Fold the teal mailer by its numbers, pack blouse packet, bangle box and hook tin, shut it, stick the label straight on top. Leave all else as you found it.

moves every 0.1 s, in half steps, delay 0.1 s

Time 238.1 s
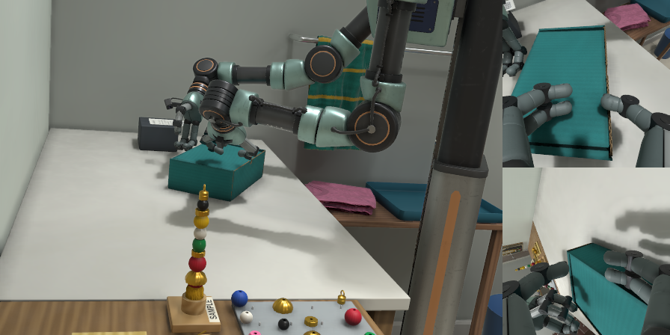C515 R464585639480563425517577561041t500471630i512528631m488530631e553535666 L496585614510562578594519472031t500525629i512478631m488477630e566549544

R503456536m500498500 L483466455507494521500t500494499i500500499m500501499
R503476521 L491482476505496511500t500498500i500501500m500502500
R502492508 Lt500500499i500503499m500502499
L501498502t500497498i500506498m500506498
Lt500499500i500501500m500501500
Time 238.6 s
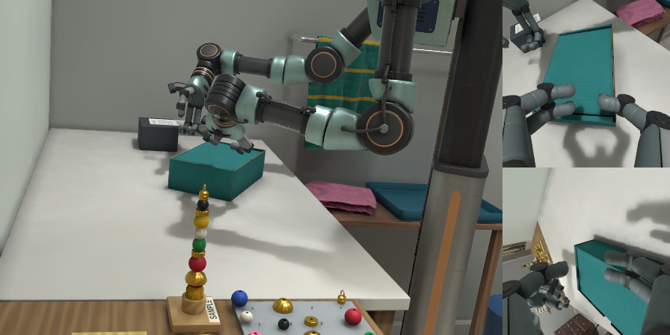C515 R464579644480563425517577561040t500471630i512528631m488528631e553535669 L493580608502559580592529476024t500521629i512481630m488480630e567548534

Lt500500501i500498501m500499501
hold
hold
L503498501
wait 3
R528498498
R557498495
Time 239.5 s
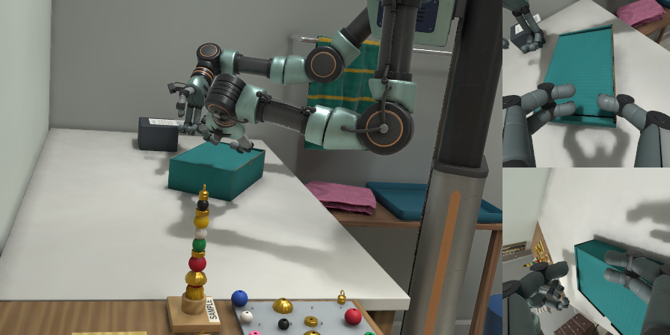C515 R464579644480563425517577561040t500471630i512528631m488528631e553535669 L493580608502559580593529476023t500521629i512480630m488480630e567548535

R587498493
R606496491
R614498489
R614500489 L502498499
R612500490
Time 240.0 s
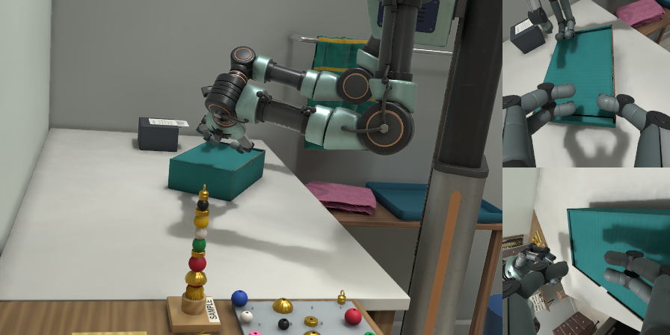C515 R489579642479564426517577561040t500471630i512528631m488528631e575546663 L493580608502559581592529476023t500521629i512480630m488480630e567548535

R612498490
R616498488
R613498487
R592498490
R570500494
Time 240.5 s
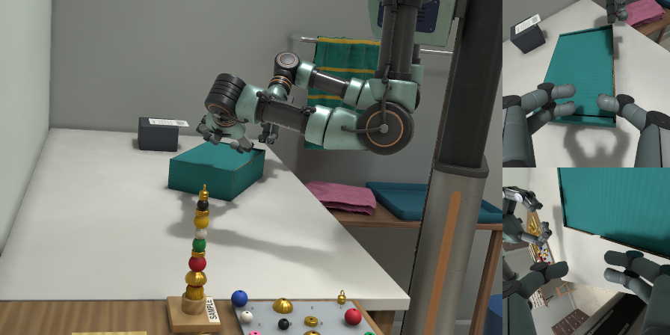C515 R518579639479563426517577561040t500471630i512528631m488528631e604549659 L493580608502559581592529476023t500521629i512480630m488480630e567548535

R539500498
hold
hold
hold
hold
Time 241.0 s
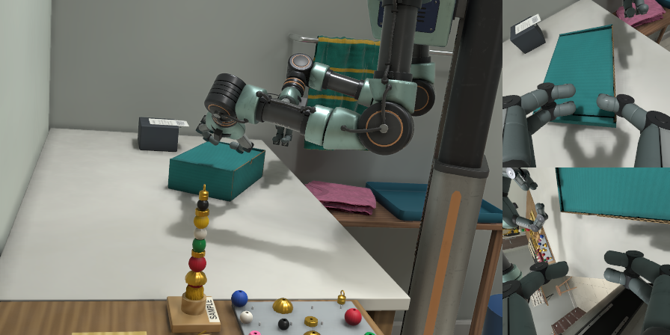C515 R525579638480563425517577561040t500471630i512528631m488528631e613548659 L493580608502559580593529476023t500521629i512480630m488480630e567548535

hold
B500499497
B500496488
B499491474
B499486460
B498482449
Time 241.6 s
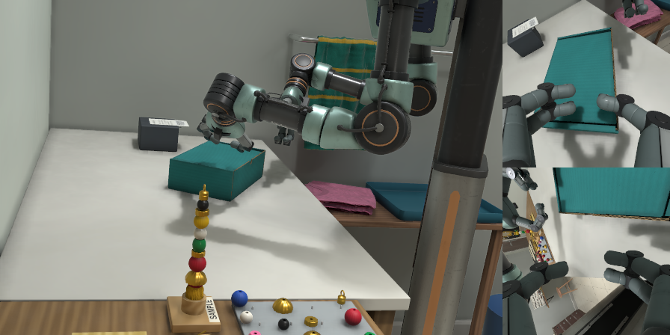C515 R527579642477564426519577561040t500471630i512528631m488528631e616548660 L494580613505559581592529473023t500521629i512480630m488480630e565548538

B498479439
B497476430
B497475427
B497474424
B497475423
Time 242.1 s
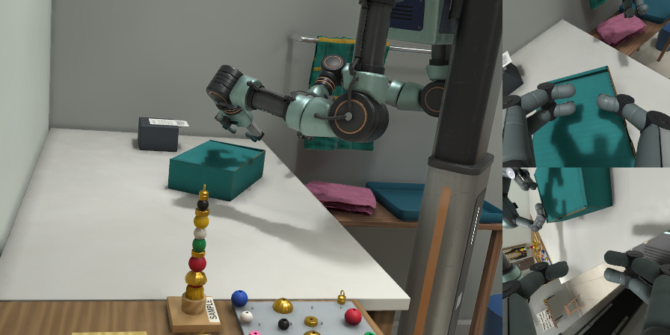C515 R543579668461563433532577554040t500471630i512528631m488528631e634548665 L504580647523559577583529453023t500521629i512480630m488480630e557548557

B497476426
B497478434
B498480441
B499484452
B499488463
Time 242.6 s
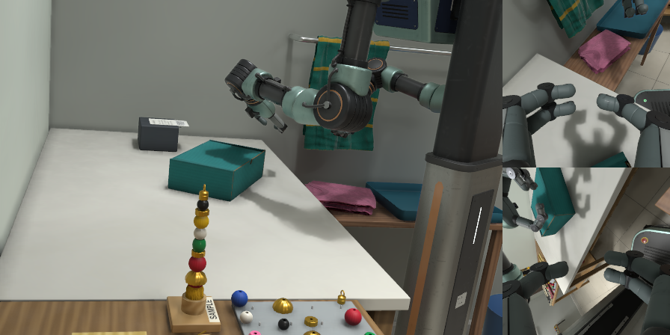C515 R568579691445563445545578544040t500471630i512528631m488528631e655548665 L525580680542560569568529433023t500521629i512480630m488480630e553548580

B499493479
B500497491
hold
hold
hold
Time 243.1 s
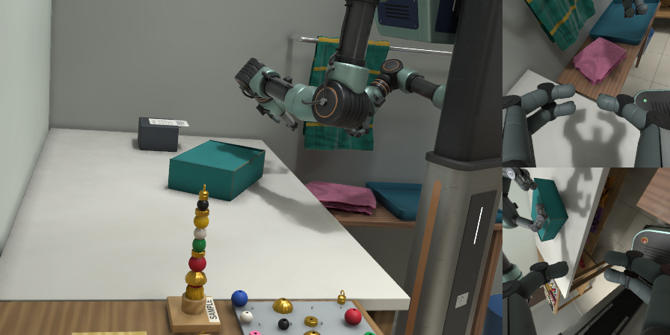C515 R576579696441563450548578541040t500471630i512528631m488528631e660548664 L533580689547559565563529428023t500521629i512480630m488480630e552548587

hold
hold
L483498513504494505500
L460500532509486512500
L435502550514478520500
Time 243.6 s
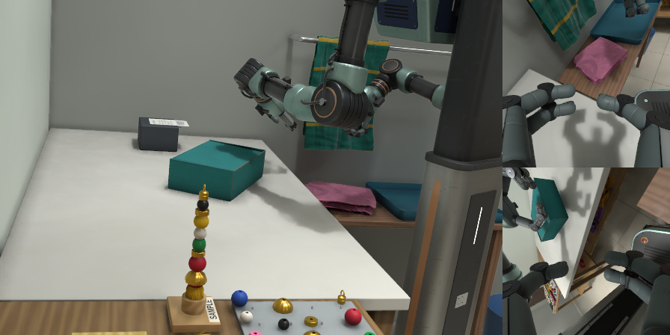C515 R576579696441563450548578541040t500471630i512528631m488528631e660548664 L531580690545559567564531429024t500521629i512480630m488480630e552548587

L421502562516474524500
L415502568520470526500
L417502569520470526500
L414504570520470526500
L416504566520470526500
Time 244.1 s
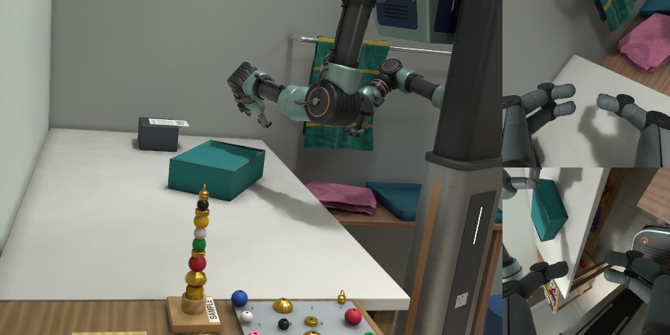C515 R576579696441563450548577541040t500471630i512528631m488528631e660548664 L510581706516554583569554451024t500521629i512480630m488480630e550549596

L415504568519468527500
L415502568519468527500
L413502571520470526500
L418504567518472525500
L435504554514476520500
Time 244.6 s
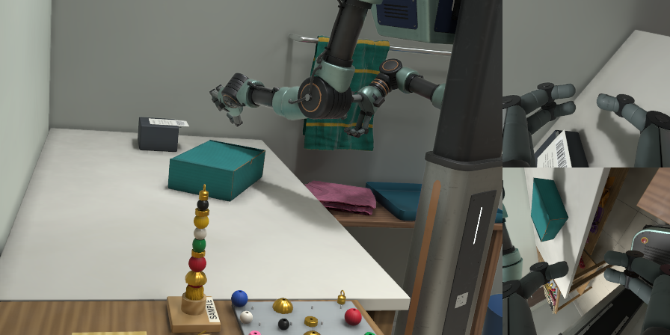C515 R576579696441563450548577541040t500471630i512528631m488528631e660548664 L486582725482539591563575480024t500521629i512480630m488480630e546548611

L459502534511482513500
L469500524508488510500
L469500524508488510500
L468500525505488510500
L473504514505488510500
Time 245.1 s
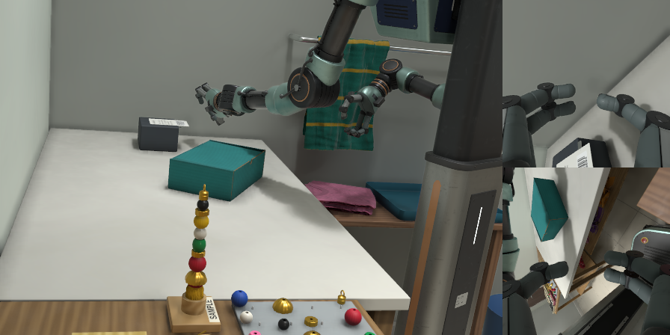C515 R576579696441563450548577541040t500471630i512528631m488528631e660548663 L473583735464526590555584498024t500521629i512480630m488480630e541544623

L480506495507490509500
L487508478507490509500
L488508474507490509500
L492508470505492508500
L501506459
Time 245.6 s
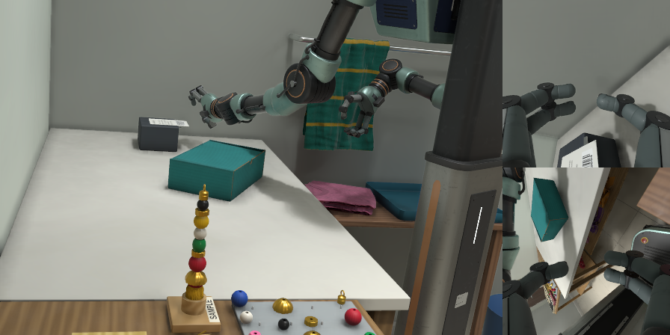C515 R576579696441563450548577541040t500471630i512528631m488528631e660548663 L467585734454518587548587507024t500521629i512480630m488480630e539543626

L512504453501498503500
L510502468
hold
hold
hold
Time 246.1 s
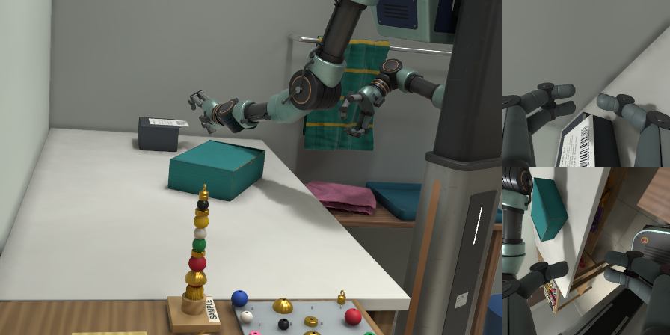C515 R576579695441563450548577541040t500471630i512528631m488528631e660548663 L468586726452516586546588509024t500521629i512480630m488480630e542545619

hold
L500504488501500503500
L497514477499500506500
L492524467498500511500
L484526465497500512500
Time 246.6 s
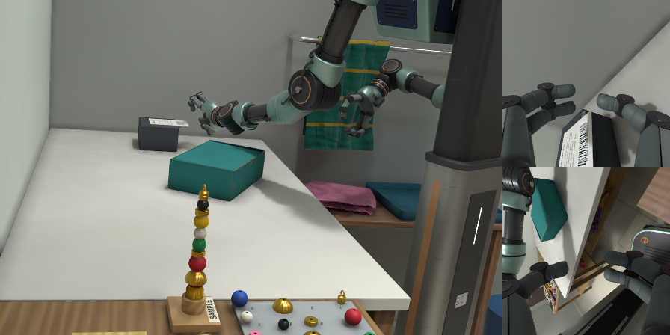C515 R576579696441563450548577541040t500471630i512528631m488528631e660548663 L468588725451515586544589509024t500521629i512480630m488480630e542545618

L476520469498498511500
L473508479
L470502484500500504500
L472500485
L482502491
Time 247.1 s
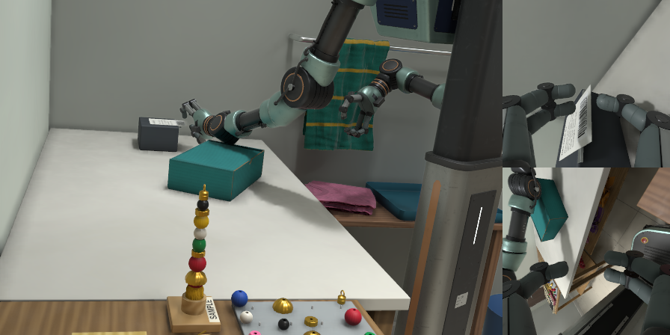C515 R576579696441563450548578541040t500471630i512528631m488528631e660548663 L461592718450512586537593508024t500521629i512480630m488480630e537544617

L493502496
hold
hold
Lt500495500i500505500m500505500
hold
Li500505500
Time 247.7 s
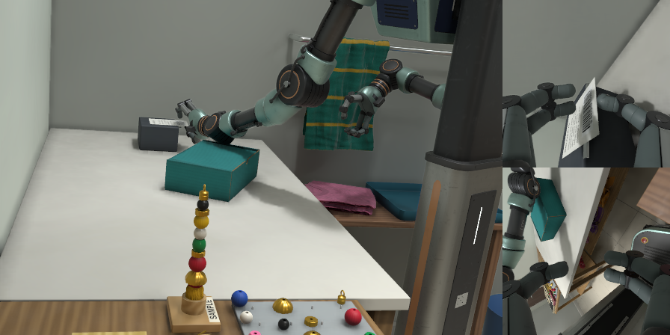C515 R576579696441563450548578541040t500471630i512528631m488528631e660548664 L459592717450512586536593508022t500520629i512481630m488481630e534544618

Lt500497500i500505500m500505500
Li500505500m500505500
Lt500497500i500505500m500505500
Lt500497500i500505500m500505500
Lt500496500i500505500m500505500
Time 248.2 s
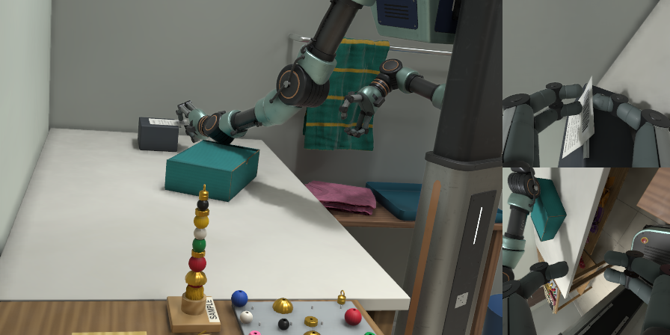C515 R576579696441563450548578541040t500471630i512528631m488528631e660548664 L459592717450512586536593508009t500514629i512489631m488489630e534544618

Lt500496500i500505500m500505500
Lt500496500i500505500m500504500
Lt500501500i500501500m500501500
Lt500498498i500501499m500503498
Lt500494496i500503497m500506496
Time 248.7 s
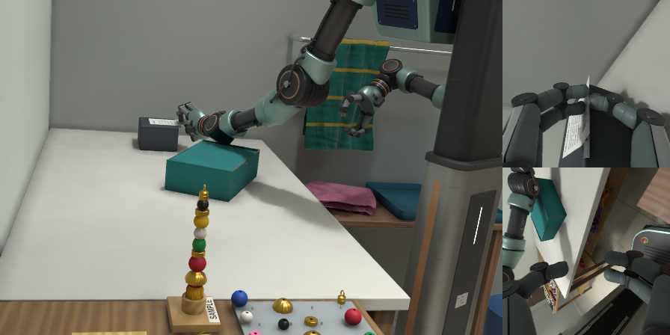C515 R576579696441563450548578541040t500471630i512528631m488528631e660548664 L459592717450512586536593508000t500510630i512495631m488493631e534544618

Lt500491494i500506496m500508495
Lt500493495
L502502497t500492495i500506497m500510495
hold
hold
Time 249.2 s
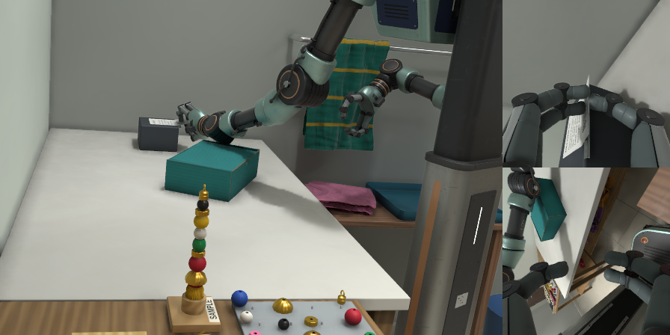C515 R576579696441563450548578541040t500471630i512528631m488528631e660548664 L459592717450512586536593508000t500509629i512496629m488493631e534544618

L502496497499500502500
L502488497497500505500
L504476498496500511500i500507496
L504464498497500517500m500507495
L504452500498500520500
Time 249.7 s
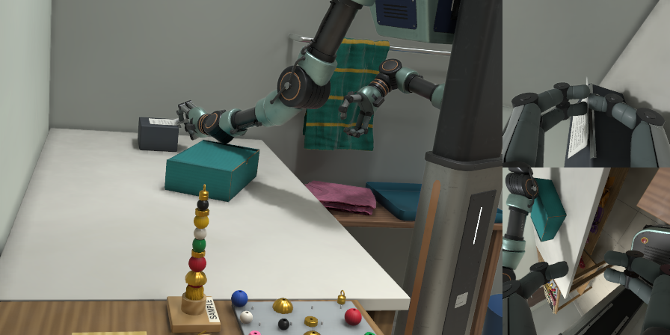C515 R576579696441563450548577541040t500471630i512528631m488528631e660548663 L459589717449511585530595506000t500508629i512496630m488496630e536545615

L502444504497500521500
L498444520497500521500
L493450538497500517500
L488458563498500511500
L484466577
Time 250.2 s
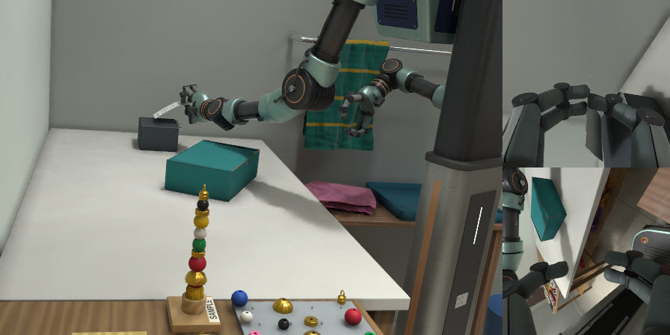C515 R576579696441563450548577541040t500471630i512528631m488528631e660548664 L458576723448505585514599503000t500508629i512496630m488496630e537544619

L487472572
L492482551
L496490526
hold
L501496498
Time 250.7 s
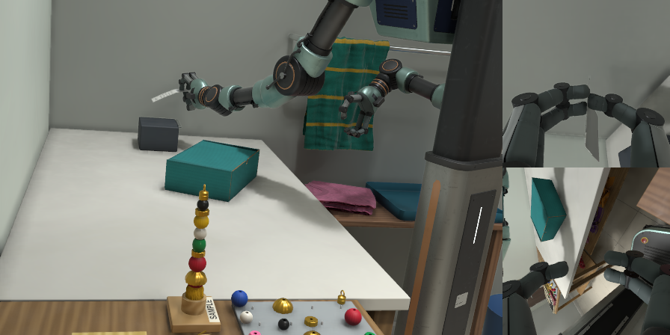C515 R576579696441563450548577541040t500471630i512528631m488528631e660548663 L455572737448505585513599503000t500508629i512496630m488496630e533539630

hold
L505498496
L519498476
L538496453
L558494427t500493496i500508495
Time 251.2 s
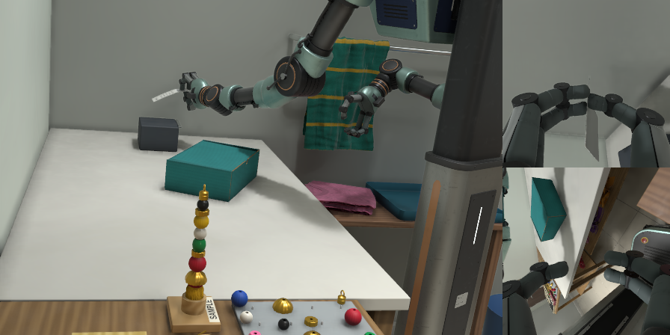C515 R576579696441563449548577541040t500471630i512528631m488528631e660548663 L456572735448505585513599503000t500508629i512496630m488496630e534541628

L571492409
L577492402
L580492401
L579492403
L577492402
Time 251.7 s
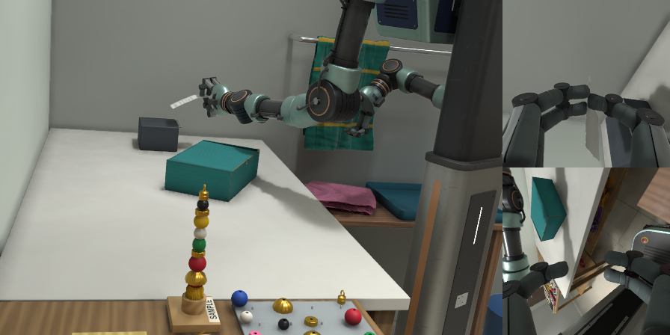C515 R576579695441563449548578541040t500471630i512528631m488528631e660548663 L474571713448505585513599502000t500508629i512496630m488496630e553549603

L576490404
L578490405
L579492403
L575492410
L564494424
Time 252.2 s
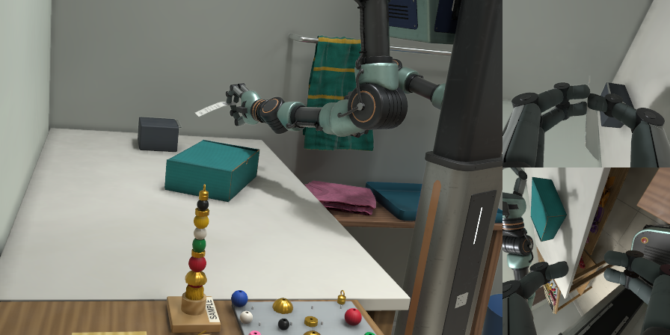C515 R576579696441563449548578541040t500471630i512528631m488528631e660548664 L497569684448505585514599502000t500508629i512496630m488496630e576542573

L547496444
L525498470
L508498491
hold
hold
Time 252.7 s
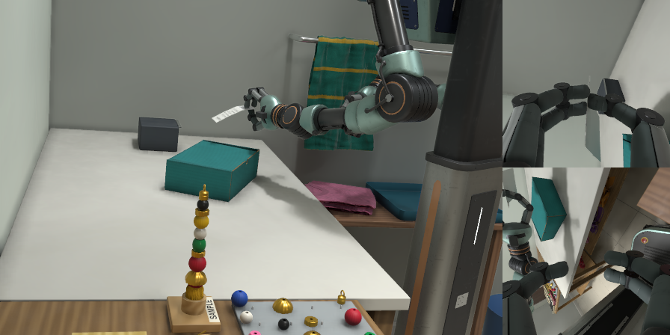C515 R576579696441563450548577541040t500471630i512528631m488528631e660548664 L505569674448505585513599503000t500508629i512496630m488496630e582537566

L500500500
hold
B500501503
Lt500494497i500508494m500506496 B500505513
B499511527
B499517542
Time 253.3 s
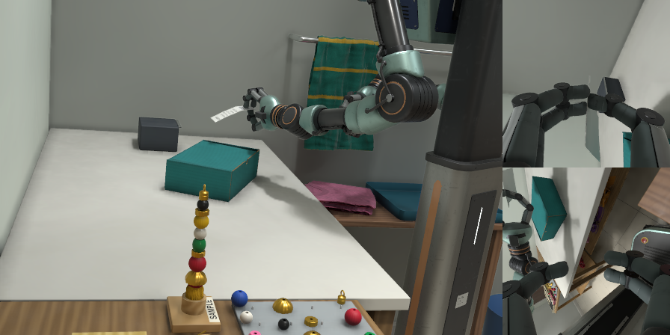C515 R575579695442563449547578542040t500471630i512528631m488528631e659548664 L504569673446505584513599503000t500508629i512496630m488496630e582538565

B499521554
B498525563
B497527570
B497528573
B498528574
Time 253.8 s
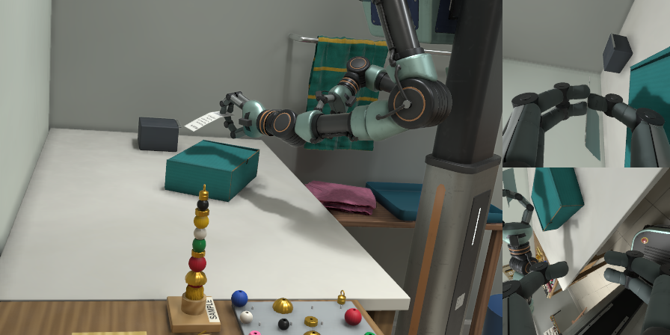C515 R553579677454563438538578550040t500471630i512528631m488528631e642548664 L488569641430505572512599505000t500508629i512496629m488496630e586538552

B498528573
B498526567
B498523559
B498519549
B499513536
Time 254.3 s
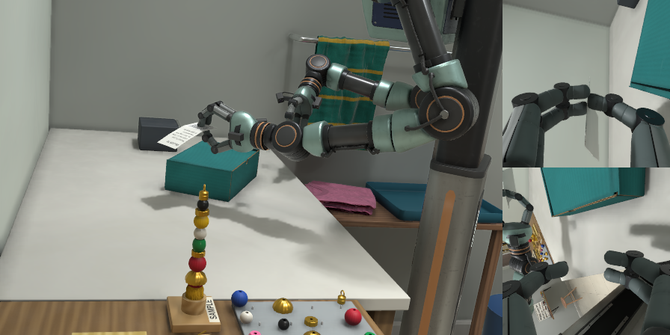C515 R530579646472563428523577559040t500471630i512528631m488528631e619548658 L478569594414505550511599509000t500508629i512496629m488496630e598538534

B500508522
hold
hold
hold
hold
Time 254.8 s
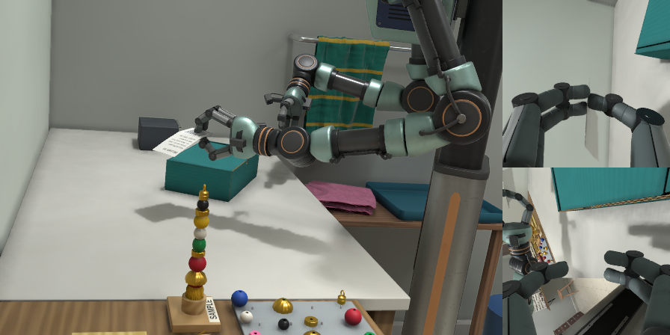C515 R527579640476563426520577560040t500471630i512528631m488528631e616548657 L478569585411505545510599509000t500508629i512496629m488496630e599538533

Li500509493
hold
hold
hold
R486500507501490511500 L508500519501512497500
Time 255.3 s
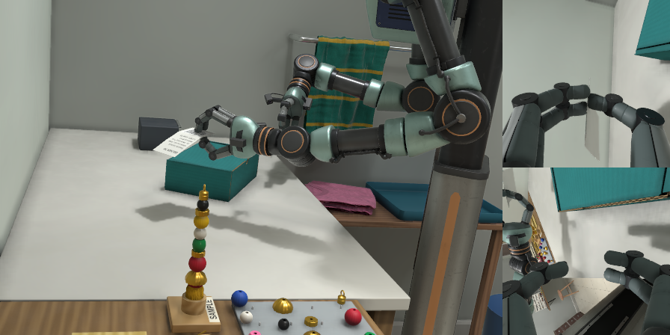C515 R527579640476563426520577560040t500471630i512528631m488528631e616548657 L478569585411505545510599509000t500508629i512496629m488496630e599538533

R471500513504482520500 L513502538502524495500
R460500519506476529500 L517504550502532495500
R456500519506472533500 L519506558501536493500
R450500522505468536500 L522508563502542490500
R443502525508464541500 L525508573503548489500
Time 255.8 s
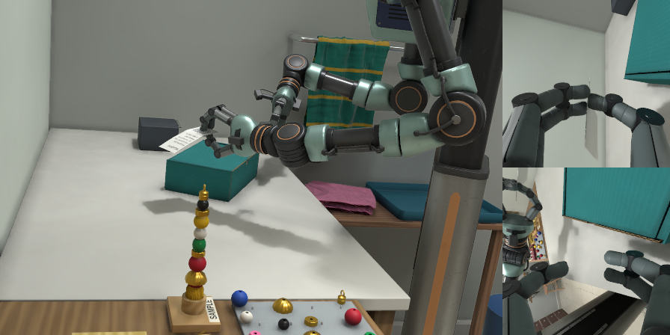C515 R520579643477561424494577564040t500471630i512528631m488528631e608549661 L481570595423507563515599508000t500508629i512496629m488496630e597539532

R436502529509460547500 L528512580502554487500
R433502528507458548500 L529512584502556487500
R433500528508458550500 L528510587502556487500
R434500530510458549500 L528510587502556487500
R434500530510458549500 L529508586503556489500
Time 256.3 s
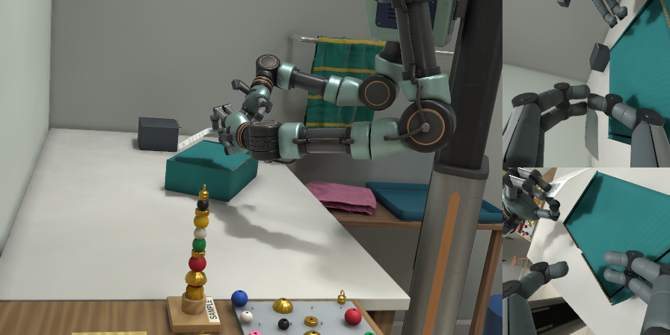C515 R501580651481557420439557555040t500471630i512528631m488528631e585547671 L490573619465512593529596499000t500509629i512496629m488496630e581546540

R433500528510458549500 L526506570503546492500
R437500526510460549500 L519502553502534495500
R449500522507466539500 L511500526501518497500
R464498514504476529500 L506496508
R483496507504488516500 L504498498500502500500
